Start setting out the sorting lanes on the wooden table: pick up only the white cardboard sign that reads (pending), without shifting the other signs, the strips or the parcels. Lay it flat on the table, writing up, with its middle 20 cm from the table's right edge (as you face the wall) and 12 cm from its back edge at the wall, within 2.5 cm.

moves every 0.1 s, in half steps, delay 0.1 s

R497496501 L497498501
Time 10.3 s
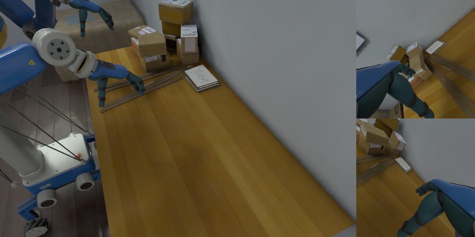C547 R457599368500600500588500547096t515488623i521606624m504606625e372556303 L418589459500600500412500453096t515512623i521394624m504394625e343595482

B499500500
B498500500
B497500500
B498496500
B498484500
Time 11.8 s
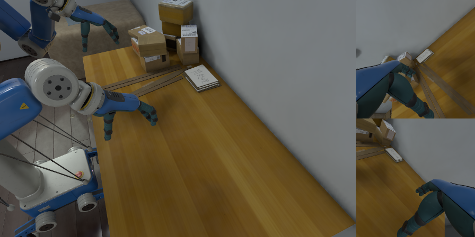C547 R469599338500600500588500547096t515488623i521606624m504606625e384555273 L430588430500600500412500453096t515512623i521394624m504394625e354595453

B523460500
B528452499
B531447499
B532445500
B532447500
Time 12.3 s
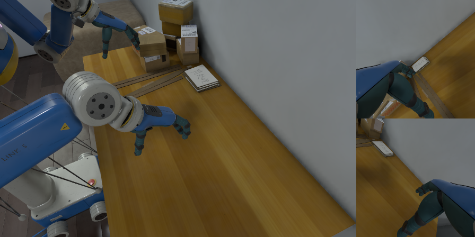C547 R493600323499600500588500547096t515488623i521606624m504606625e404555261 L454589415500600500412500453096t515512623i521394624m504394625e376595440

B529453500
B525460500
B519469500
B512480500
hold
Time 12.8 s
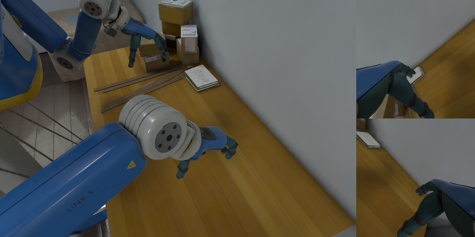C547 R515600310499600500588501547096t515488623i521606624m504606625e429555246 L476589402499600500412500453096t515512623i521394624m504394625e400595426

hold
hold
hold
hold
hold
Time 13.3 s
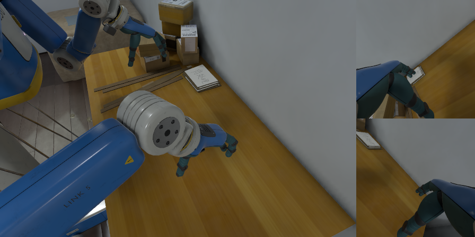C547 R514598311500600500588500547096t515488623i521606624m504606625e430555246 L475589403500600500412500453096t515512623i521394624m504394625e401595425

hold
hold
hold
hold
hold
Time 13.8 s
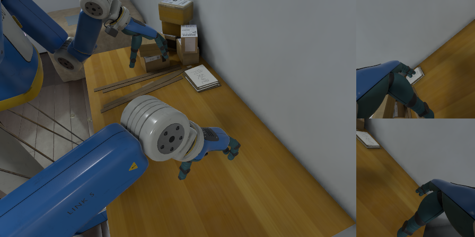C547 R515599310500600500588500547096t515488623i521606624m504606625e430555245 L476589401500600500412500453096t515512623i521394624m504394625e402595424

R496498519504500498500t500505501i500495501m500494500 L503502509501502498500t500495501i500505501m500506500e501498513
R494500540508500496500t500512501i500488501m500488500 L507506517502504497500t500489501i500512501m500512500e498498528
R492502565512498494500t500510501i500486501m500488500 L513512531501506496500t500488501i500514501m500512500e495496545
R491502584515498493500t500513500i500488500m500488500 L519518540500508493500t500487500i500512500m500512500e489498551
R490504602520496492500t500512500i500489500m500488500 L523522548501508491500t500488500i500511500m500512500e486492566
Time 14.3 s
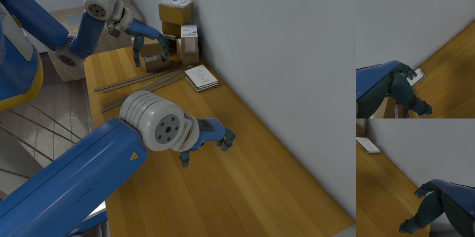C547 R514600319503600506588495548080t515499624i521593626m504595625e431559247 L478591406502600501410502455080t515501624i521407626m504405625e401595430

R489504611521496490500t500512500i500489500m500488500 L525524551503510492500t500488500i500511500m500512500e485486577
R488504616522496489500t500513500i500489500m500488500 L526524554503510492500t500487500i500511500m500512500e483486571
R488506616522498489500t500511500i500489500m500488500 L524524553501510491500t500488500i500511500m500512500
R488506616524498490500t500510500i500488500m500488500 L525524551501510491500t500490500i500512500m500512500
R487506615524498490500t500509500i500494500m500495500 L525524551501512491500t500491500i500506500m500505500
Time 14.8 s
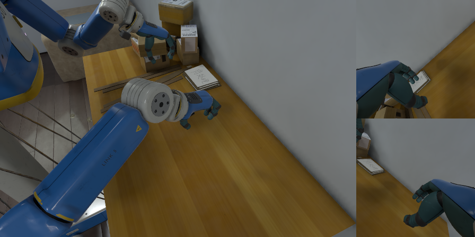C547 R513602348510596524586479547045t515516624i521576626m504577625e436575259 L486598419509600503407509463045t515483624i521424626m504423625e397592446

R488508613522496489500t500502500i500495500m500495500 L527526553504510491500t500498500i500505500m500505500
R488510616522496489500t500503500m500497500 L527526553504510491500t500497500m500503500
R488510616522498489500t500501500i500497500m500499500 L527526553501510491500i500503500m500502500
R488510616524498490500t500508498i500494498m500498499 L527526553501510491500t500492498i500506498m500503499
R489514614522496489500t500503499i500498499 L525526551501510491500t500498500i500502500m500501500
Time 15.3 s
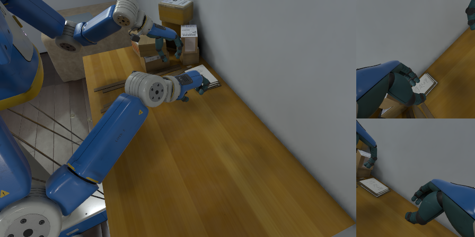C547 R510605378518588543582462543032t515522624i521569626m504570625e435592279 L493605432516599503405516472032t515477624i521431626m504430625e391592453

R489516614522496489500t500501500i500501500m500499500 L528526551503510492500i500499500
R489520614522498489500 L529528549503510492500
R489524611521498490500 L530528548503510492500i500498500
R489530611521498490500i500501500 L530532545501508491500
R489534607521496490500 L530534540503506492500
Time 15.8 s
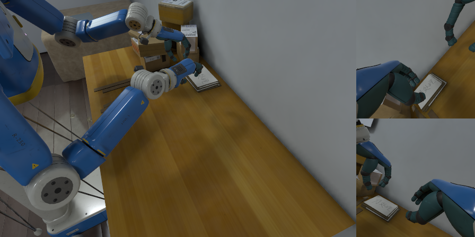C547 R509610407524577559577448537030t515524624i521569625m504569625e430602302 L501612444522597504404523481029t515475624i521431625m504431625e388589459

R489532597520496492500 L530534530501504496500
R493528580517498493500 L528530519
R493524566515500493500 L524526511501502498500
R493518549511500495500 L517520507
R494512533507500497500 L512512504
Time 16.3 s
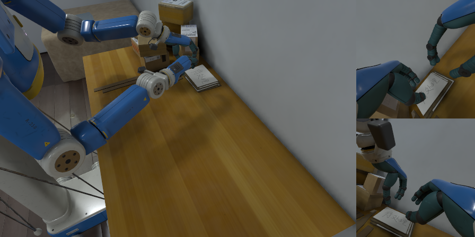C547 R507617430527565571572438530030t515524624i521569625m504569625e425604322 L509621451525597504405526484030t515475624i521431625m504431625e391588460

R497506522504498498500 L507506500
R499502512 L503502499
R499500504501500498500 L503500499
L500498500
R498498499
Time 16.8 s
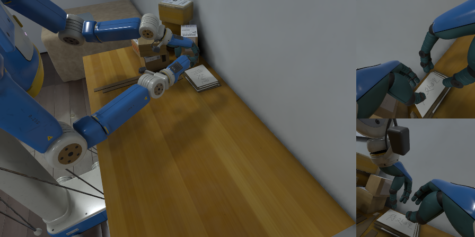C547 R507619434528563572571436528030t515524624i521569625m504569625e425604327 L511623451526597504405526484030t515475624i521431625m504431625e393588459

hold
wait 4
R498494496 L498494496
hold
hold
hold
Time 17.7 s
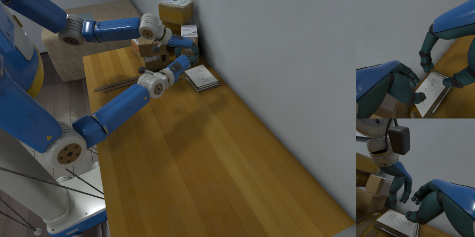C547 R506619434528563572571436528030t515524624i521569625m504569625e424604327 L510623451526597504405526484030t515475624i521431625m504431625e393588459

hold
R499508497e503510499 L498508499e503506507
R499524497e503526499 L498524499e503522507
R498540499e503540499 L498540499e502538504
R498542499e502544501 L499542497e503544499
R498536499e502542501 L498536499e503540499
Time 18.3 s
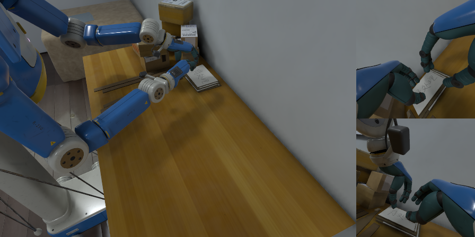C547 R506625434528563572571436528030t515524624i521569625m504569625e425608327 L510629451526597504405526484030t515475624i521431625m504431625e393591460

R498518499e502526501 L498518499e502524501
hold
hold
hold
hold
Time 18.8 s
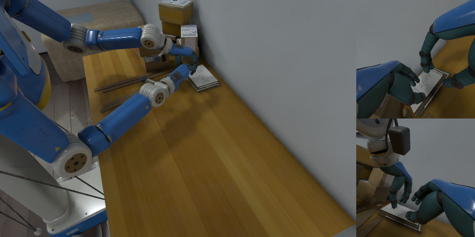C547 R506629434528563572571436528030t515524624i521569625m504569625e425614327 L510632451526597504405526484030t515475624i521431625m504431625e393597460

L507510500
L513520502
L518524503
L518522503
L513520502
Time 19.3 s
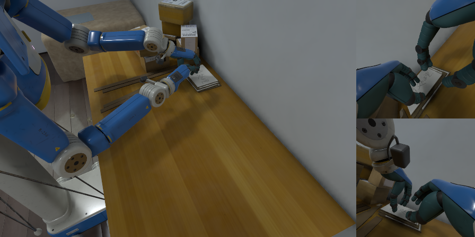C547 R506629434528563572571436528030t515524624i521569625m504569625e425614327 L513637452525597504405526484030t515475624i521431625m504431625e395597459

L506514502
L500508500
L498502499
L498500499
hold
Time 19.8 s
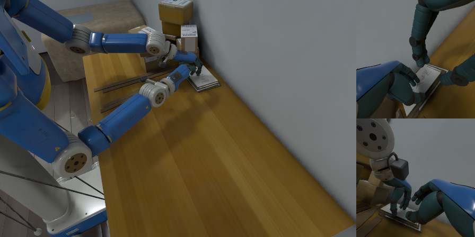C547 R506629434528563572571436528030t515524624i521569625m504569625e425614327 L515640452526597504405526484030t515475624i521431625m504431625e396597457

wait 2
L501496498
L504496501
L511496502
L514498505
L514498505
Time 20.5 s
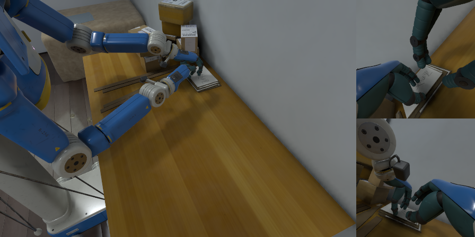C547 R506629434528563572571436528030t515524624i521569625m504569625e425614327 L516640453526597504405526484030t515475624i521431625m504431625e397596457

L509496504
L506496502
hold
L498498499500498500500
hold
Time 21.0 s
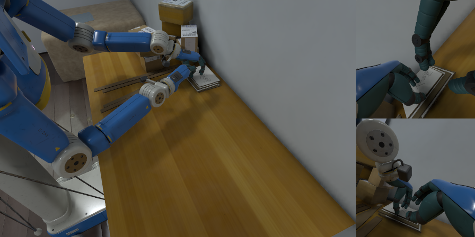C547 R506629434528563572571436528030t515524624i521569625m504569625e425614327 L518640454526597504405526484030t515475624i521431625m504431625e400595457

hold
hold
R505498503 L503496502
R510498507 L508496503
R515500510 L518496505
R518502512 L524498507
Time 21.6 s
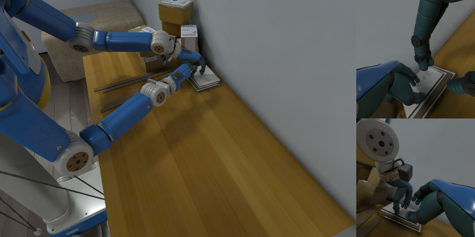C547 R508629435528563572571436528030t515524624i521569625m504569625e426614328 L519640454525597505405526483030t515475624i521431625m504431625e401595457

R520502514 L523500509
R520502514 L515502506
R520500514 L514502505
R520500514 L515502506
R518502512 L513500506
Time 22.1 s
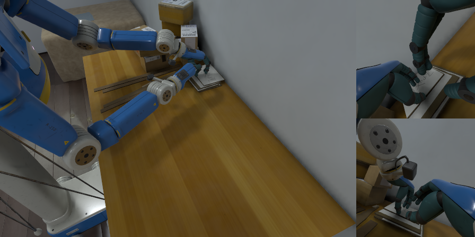C547 R513630439528563572571436528030t515524624i521569625m504569625e430612332 L524640456525597504405526484030t515476624i521431625m504431625e406592456

R515502510 L509498504
R508498506502498501500 L503490502
R502498501 L502480501
R499498497500500500500 L503470499
L503466499
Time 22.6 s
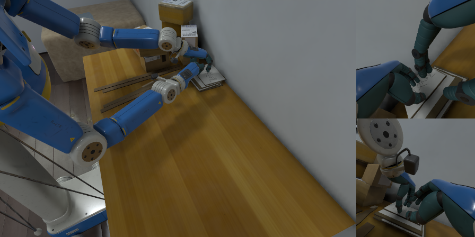C547 R516631441527563573571436529030t515524624i521569625m504569625e434611334 L526638457525597504405526484030t515476625i521431625m504431625e408591456

L503470502
L503474502
L503480499
L501488498
hold
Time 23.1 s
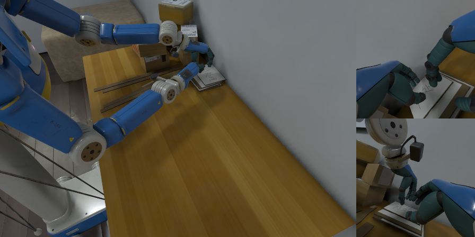C547 R516631440528563573571436528030t515524624i521569625m504569625e434611334 L528632457525597505405526484030t515476625i521431625m504431625e409589458

L498496499
hold
L498496499
hold
L495504497
R498496499 L488514492
L482524488
L480528486
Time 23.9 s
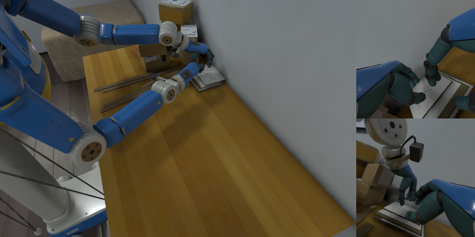C547 R515631440528563573571436528030t515524624i521569625m504569625e434611334 L527633457525597505405526484030t515476625i521431625m504431625e408590457

L485524490
L492518494
L498510499
L500506500
L500502500
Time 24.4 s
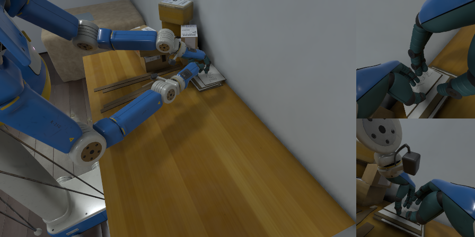C547 R515631440528563573571436528030t515524624i521569625m504569625e434611334 L524639455526597504405526484030t515476625i521431625m504431625e406592456

hold
hold
hold
L500498500
L503502499
R501498498 L509502501
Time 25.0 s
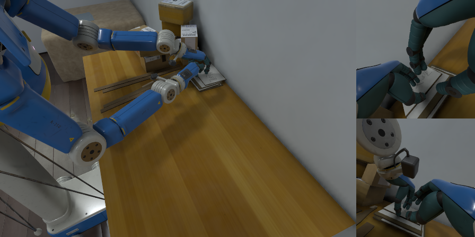C547 R515631440528563573571436528030t515524624i521569625m504569625e434611334 L524640456525597505405526483030t515476625i521431625m504431625e406592455

R502498497 L512498504
L511496505
L508494503
R501498498 L506488502t499497499
L504478501t499495499
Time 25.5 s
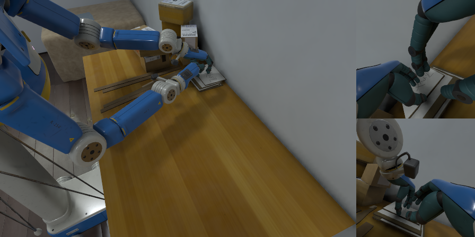C547 R516631440528563573571436528030t515524624i521569625m504569625e434611334 L527640456525597504405526484034t516480625i521431625m504431625e409591455

L503470502t499494499
L505466503t499492499
L506468502t498491499
L508472503t498490498
R500498500 L505480503t498489498
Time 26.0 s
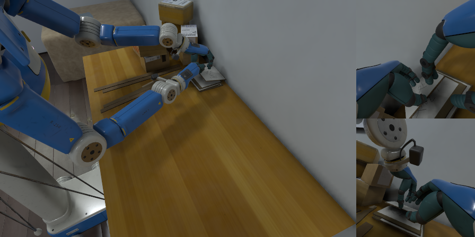C547 R516631440528563573571436528030t515524624i521569625m504569625e434611333 L528634456525597504405526483035t515481625i521431625m504431625e409589456

L505488503t499488498
Lt499487498
Lt499487498
L503498502t499486497
Lt499486497
Lt499485497
